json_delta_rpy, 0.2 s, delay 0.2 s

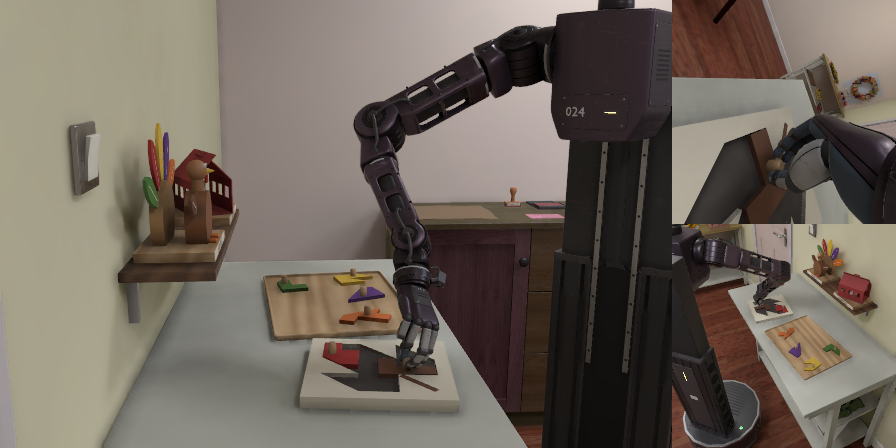R 457 -141 42, 32 -15 -94, 44 90 0, 17, tips 11 23 105, 20 51 105, 5 54 105, -8 34 53, -17 33 48. Base. Camera 1326 472 489, -73 -65 -21, -67 75 0

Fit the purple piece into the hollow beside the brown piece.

{"arm": {"position": {"x": -3.6, "y": -28.6, "z": 12.0}, "rotation": {"roll": 0.1, "pitch": 0.7, "yaw": -9.2}, "grip": 0.36, "thumb": {"thumb_x": 0.3, "thumb_y": 0.9, "thumb_z": -0.9}}}
